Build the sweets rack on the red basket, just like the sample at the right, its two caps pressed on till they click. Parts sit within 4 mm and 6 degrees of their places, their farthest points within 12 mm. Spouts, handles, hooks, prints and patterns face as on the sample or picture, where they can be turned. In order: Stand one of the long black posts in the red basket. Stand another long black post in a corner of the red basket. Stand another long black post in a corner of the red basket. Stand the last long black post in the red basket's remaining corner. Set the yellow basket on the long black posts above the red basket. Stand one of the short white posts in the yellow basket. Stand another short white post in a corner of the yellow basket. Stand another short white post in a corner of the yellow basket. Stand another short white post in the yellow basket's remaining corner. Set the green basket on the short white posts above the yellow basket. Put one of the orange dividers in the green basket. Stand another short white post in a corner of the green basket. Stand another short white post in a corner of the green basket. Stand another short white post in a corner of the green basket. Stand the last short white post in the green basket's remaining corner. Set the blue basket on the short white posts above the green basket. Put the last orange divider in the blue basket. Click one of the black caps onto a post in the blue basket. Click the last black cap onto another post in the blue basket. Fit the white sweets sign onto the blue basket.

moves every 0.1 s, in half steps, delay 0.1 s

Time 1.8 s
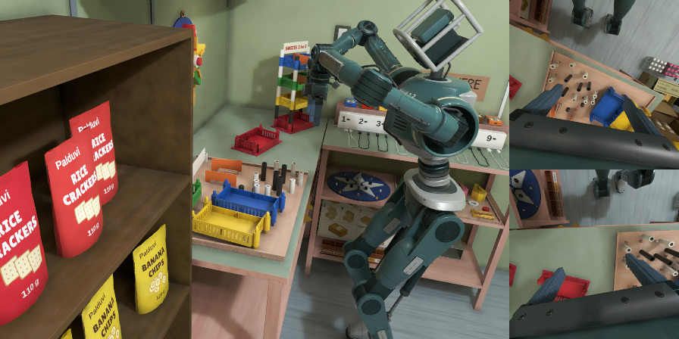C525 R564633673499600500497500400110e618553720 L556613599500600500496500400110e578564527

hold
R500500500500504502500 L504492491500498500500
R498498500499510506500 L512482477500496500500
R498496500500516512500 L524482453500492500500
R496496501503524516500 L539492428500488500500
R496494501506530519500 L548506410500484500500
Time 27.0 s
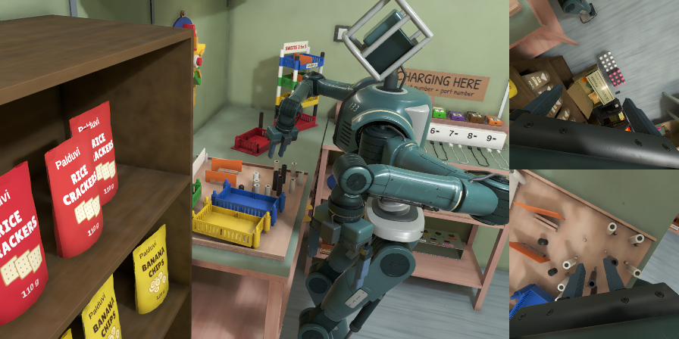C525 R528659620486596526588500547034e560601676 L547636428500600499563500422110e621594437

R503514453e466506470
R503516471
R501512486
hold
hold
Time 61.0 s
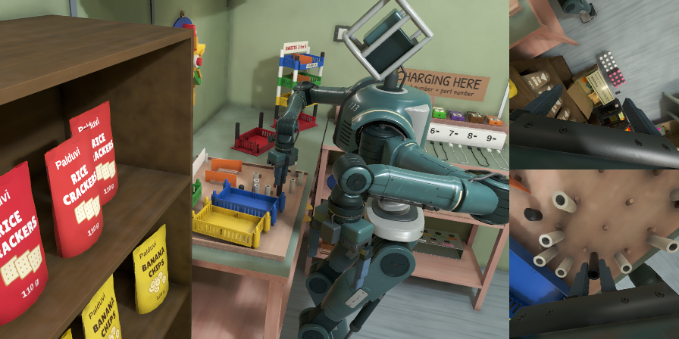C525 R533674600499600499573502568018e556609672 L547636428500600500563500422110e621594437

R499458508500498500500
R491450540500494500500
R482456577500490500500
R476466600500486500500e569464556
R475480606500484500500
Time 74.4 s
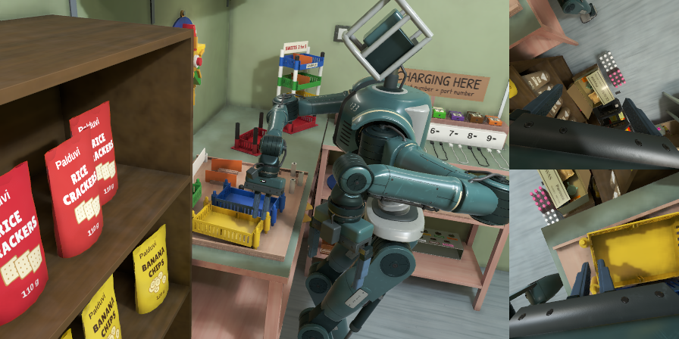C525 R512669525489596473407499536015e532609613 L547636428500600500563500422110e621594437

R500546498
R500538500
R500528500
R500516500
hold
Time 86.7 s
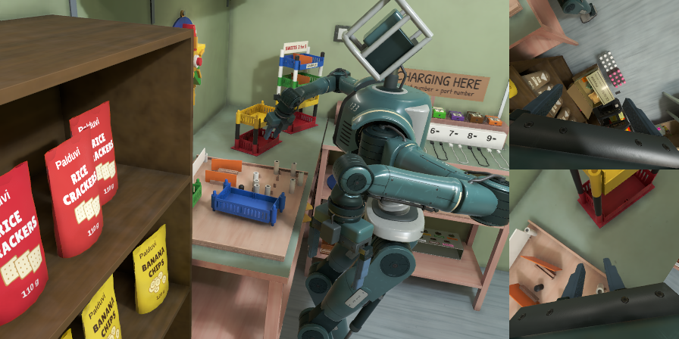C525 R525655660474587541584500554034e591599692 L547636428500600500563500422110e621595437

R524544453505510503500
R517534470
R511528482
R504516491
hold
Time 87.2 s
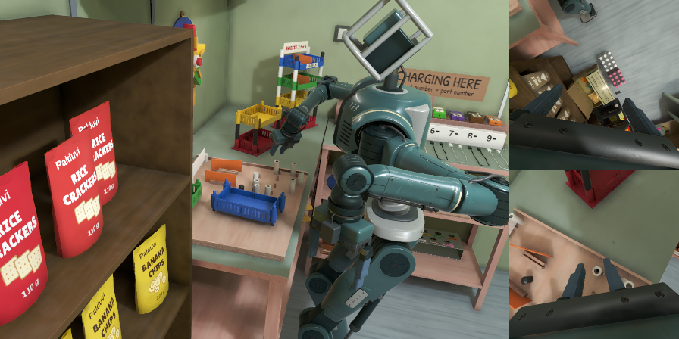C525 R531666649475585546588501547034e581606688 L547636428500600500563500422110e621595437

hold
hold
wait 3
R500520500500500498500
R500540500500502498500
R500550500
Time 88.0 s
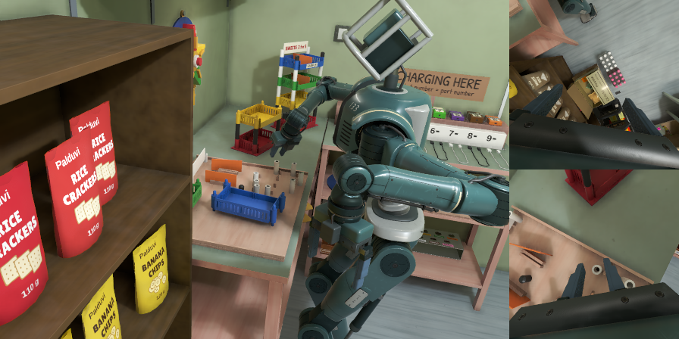C525 R531669648476586545588500547034e581608687 L547636428500600500563500422110e621595437

R500548500
R500540500
R502528500
R500514500
R500506500
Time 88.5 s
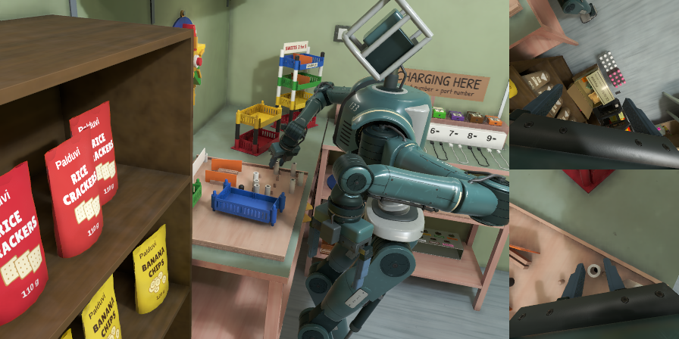C525 R531679648476586546589500546034e580612686 L547636428500600500563500422110e621595437

hold
hold
R500498500500500500473
hold
hold
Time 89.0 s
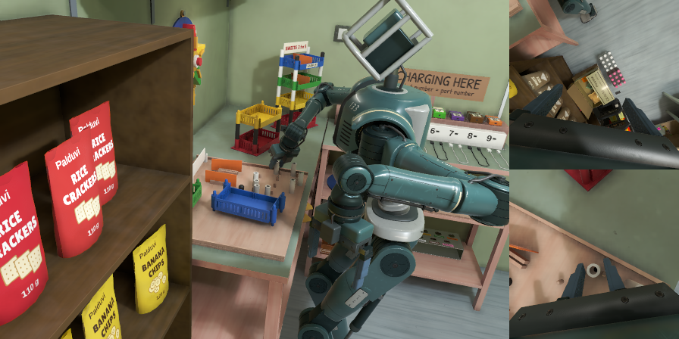C525 R531679648476586546589500546030e580612686 L547636428500600500563500422110e621595437

R500500500
hold
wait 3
R500478500
R499454506e508474509
R494434534e532458520
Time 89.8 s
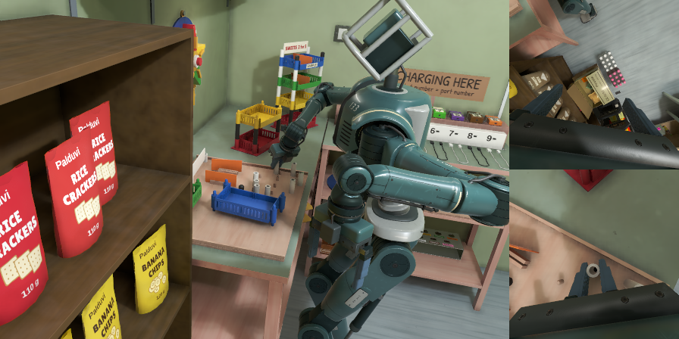C525 R531676649476586546589500546019e581610687 L547636428500600500563500422110e621595437

R492428565e558450528
R489432585
R489438596
R490442598
R488442600500500500500
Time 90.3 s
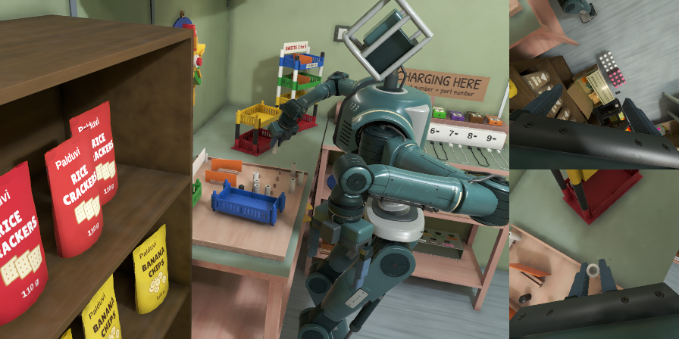C525 R529659668476586545589500546019e599599693 L547636428500600500563500422110e621595437

R486442600
R488444598
R488444598
R488444598500498502500
R488446600
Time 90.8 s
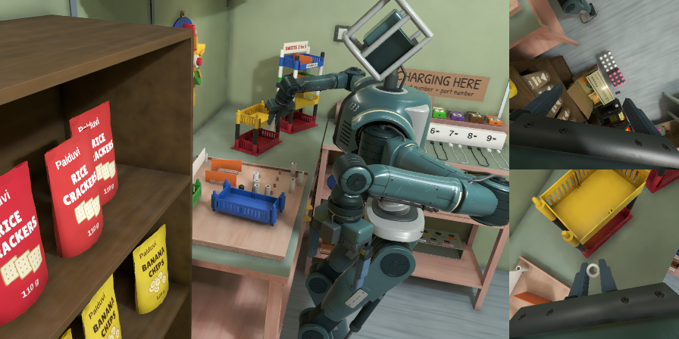C525 R526644694476586545589500546019e611596694 L547636428500600500563500422110e621595437

R488448600
R488452602
R485456605
R483464607
R486472608e473490499
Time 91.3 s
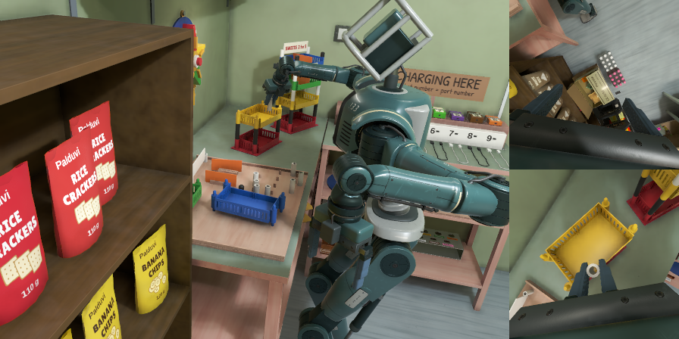C525 R522631721475586544588501547019e610595694 L547636428500600500563500422110e621595437

R486484610e467490498
R488496608e461494499
R489506596e457498498
R490512575e464496494
R492520546
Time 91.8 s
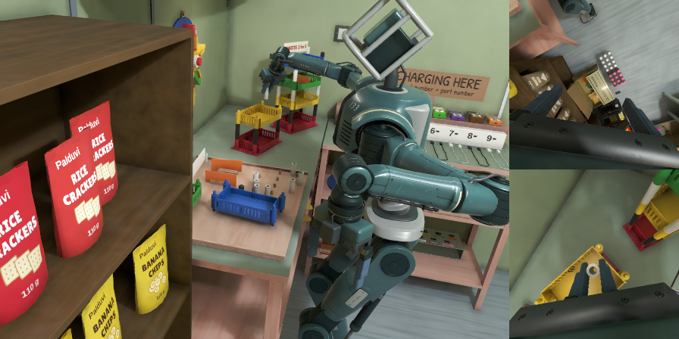C525 R519629748475586544588501547019e600593693 L547636428500600500563500422110e621595437

R496522523
R499516508
hold
hold
hold
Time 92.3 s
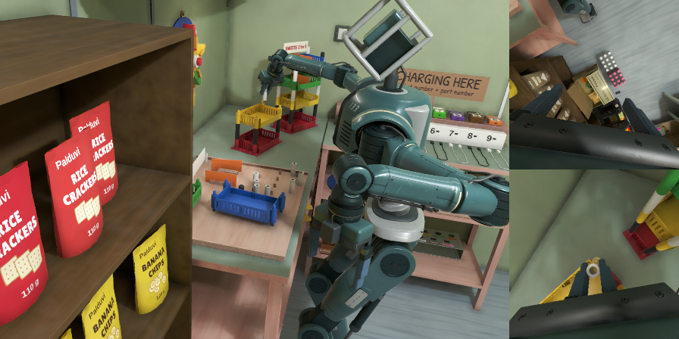C525 R519632753475586545588501547019e598594693 L547636428500600500563500422110e621595437

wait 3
R494502513
R490504524
R490506522
R493506516
hold
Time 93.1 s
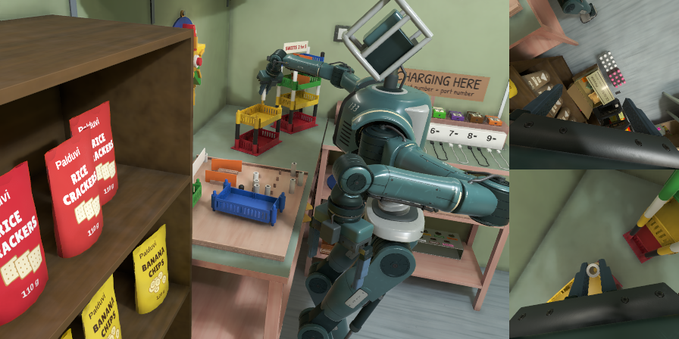C525 R517633757475586545588501547019e594594692 L547636428500600500563500422110e621595437

hold
hold
hold
R500502500
R500506500
R500508500
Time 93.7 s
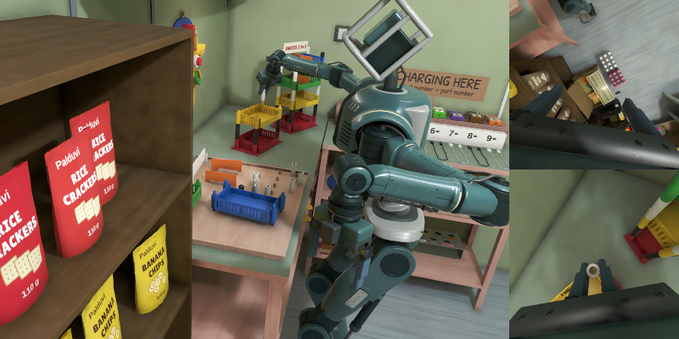C525 R517634757475586545588501547019e594594692 L547636428500600500563500422110e621595437

R500510500
R500512500
R500512500
R500512500
R502514502
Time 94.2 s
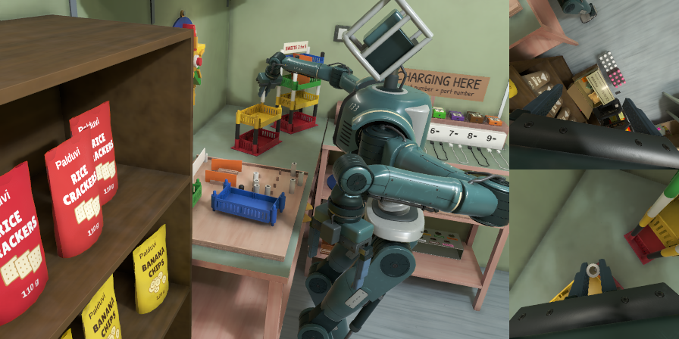C525 R517636757475586545588501547019e594595692 L547636428500600500563500422110e621595437

R502514502
R502516502
R502516502
R502516502
R502518502
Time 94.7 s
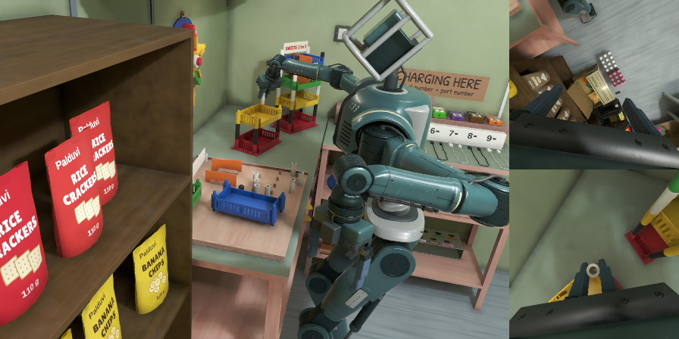C525 R517639757475585545588501547019e594595692 L547636428500600500563500422110e621595437

R503522504
R503526504
hold
hold
R501516504
R501508504
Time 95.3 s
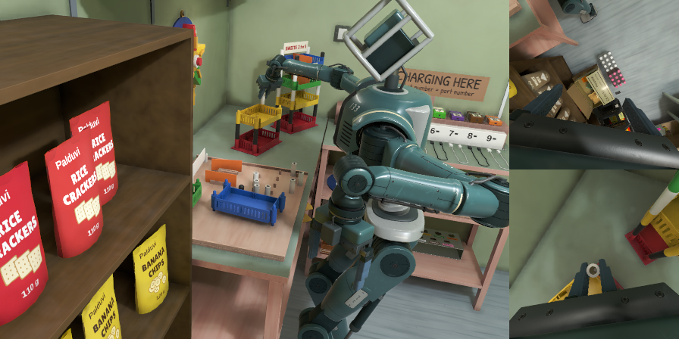C525 R517639757474585546588501547019e594595692 L547637427500600500563500422110e621595437

R500504502
R500502502500500498515
hold
R498500500
hold
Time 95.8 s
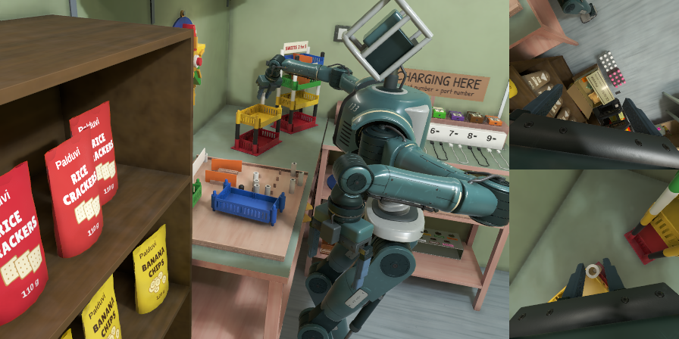C525 R517639757476586545588500547034e594595692 L547636428500600500563500422110e621595437

R500494500
R500476500
R499456496
R498442476
R497438450498500498500
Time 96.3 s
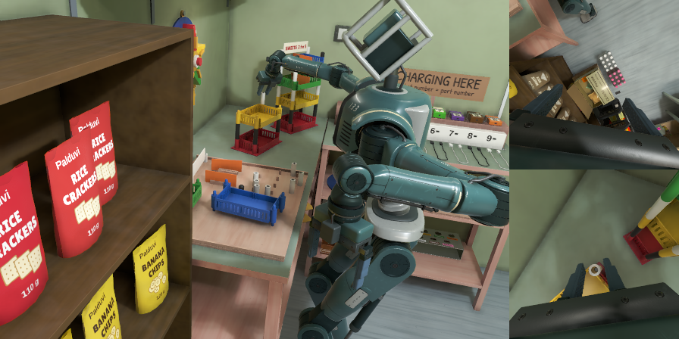C525 R517631755475586545588500547034e594593692 L547636428500600499563500422110e621595437

R497456419
R497478397496500499500
R498498389495502497500
R495506387493500495500
R493514385493500497500
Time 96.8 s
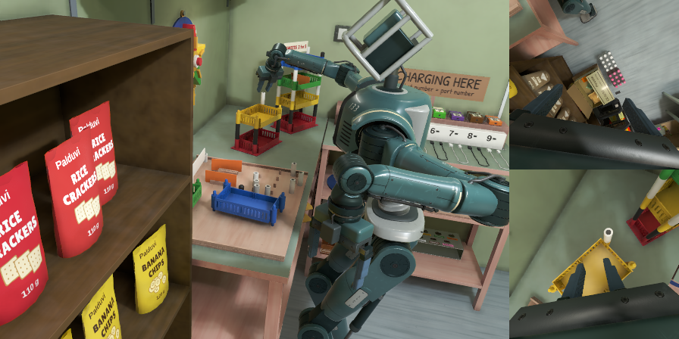C525 R516625730477588543588500547034e600592693 L547636428500600499563500422110e621595437

R493518385493500497500
R495524387493500497500e494498499
R495530387493500495500e487496498
R496534389493500495500
R494536391493500497500
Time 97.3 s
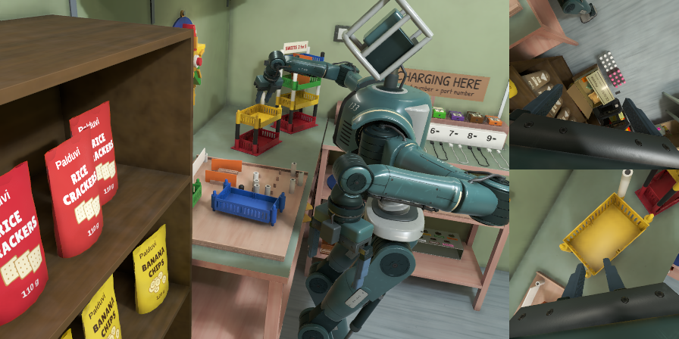C525 R514631701480590538588500547034e599593693 L547636428500600500563500422110e621595437

R494540393493500497500
R495544395493500495500
R495544395493500495500
R495542395493500495500
R495540395493500497500e450504485
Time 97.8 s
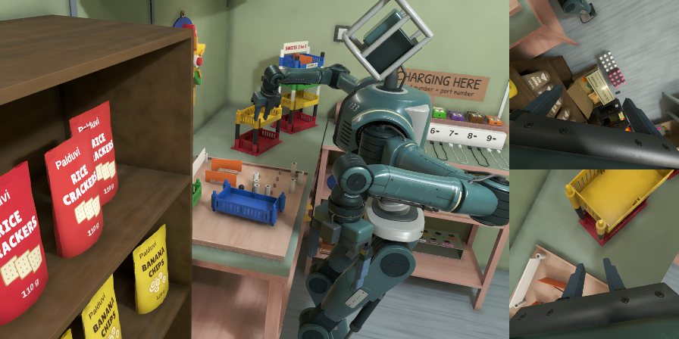C525 R513642673483593533588500547034e588595691 L547636428500600499563500422110e621595437

R497542395494500499500e446504482
R495540397494500499500
R495542395493500497500
R495540395493500495500
R497540395493500495500
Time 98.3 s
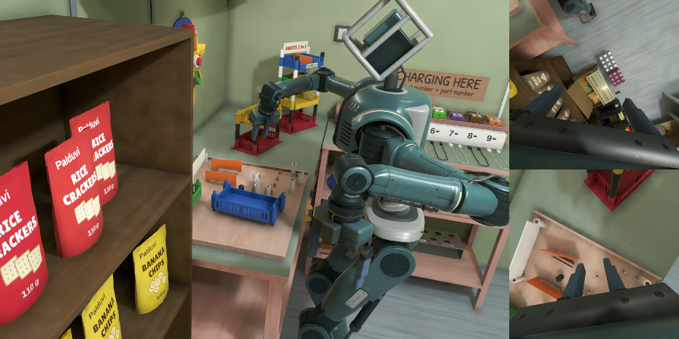C525 R512653645485595528589500546034e571598684 L547636428500600499563500422110e621595437

R497542395
R495542397496498499500
R494538416e445516453
R496534436498500498500e458514461
R498530458
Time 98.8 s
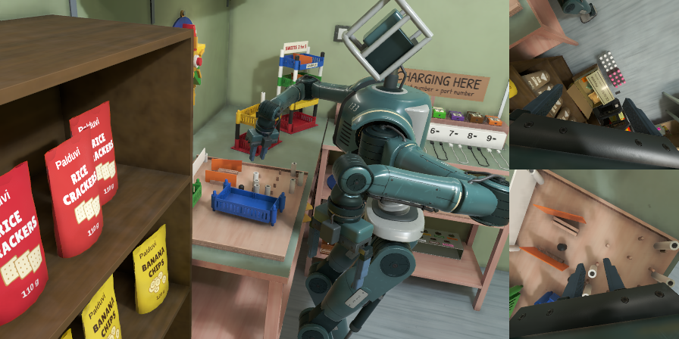C525 R511662623487596526588500547034e558603674 L547636428500600499563500422110e621595437

R502526475
R500514490
hold
hold
R500500500
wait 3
R502520498498498502500
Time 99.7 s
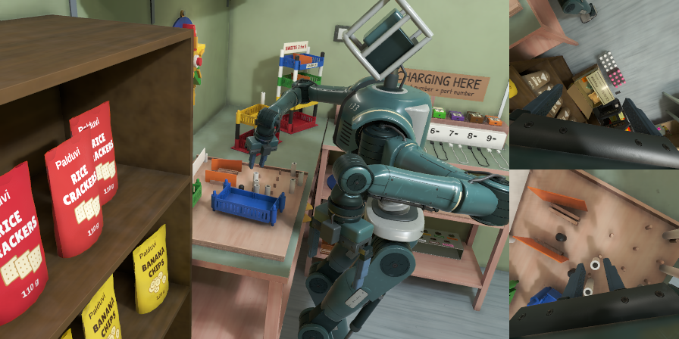C525 R510667618487596525588500547034e554606669 L547636428500600500563500422110e621595437

R502540498499498506500
R502548498
R500544500
R500538500
R500528500
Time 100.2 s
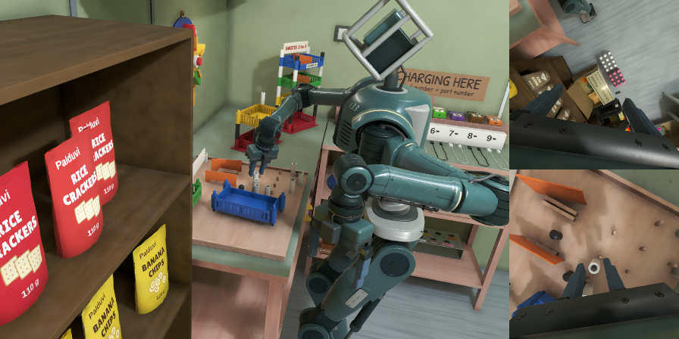C525 R511675617484596524588502547034e554611669 L547636428500600500563500422110e621595437

R500516500
hold
R500500500
R500500500500500500473
hold
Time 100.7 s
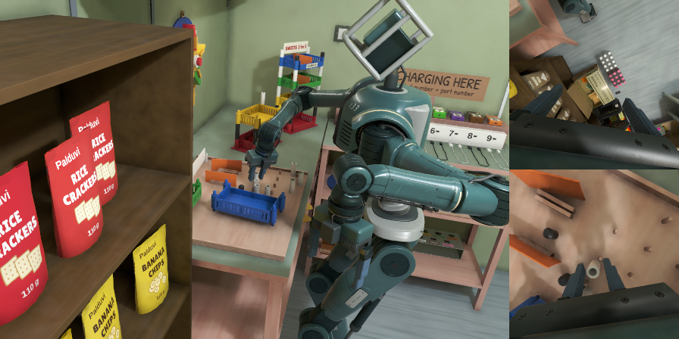C525 R511679617484596524588502547034e555613669 L547636428500600500563500422110e621595437

hold
hold
hold
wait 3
R498476502
R498452509
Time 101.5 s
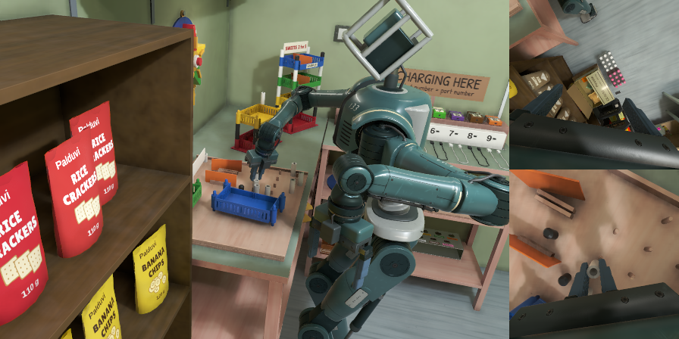C525 R511679617484596524588502547019e555612669 L547636428500600500563500422110e621595437

R490436536
R486436568
R480440591
R478448600e551462545
R477452604e550462540
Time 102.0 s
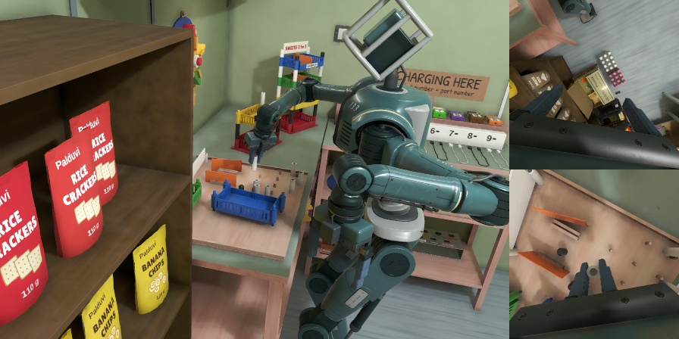C525 R507663632484596524588503548019e564603679 L547636428500600500563500422110e621595437

R477454604
R476456602502500500500
R477454604
R477454604
R477454604500500500500
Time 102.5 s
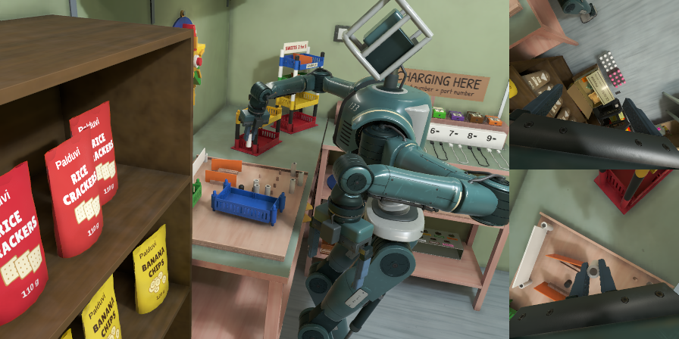C525 R502652657484596525588502548017e573597685 L547636428500600500563500422110e621595437

R478456602500500498500
R479454604
R476456602
R475456604
R474456602
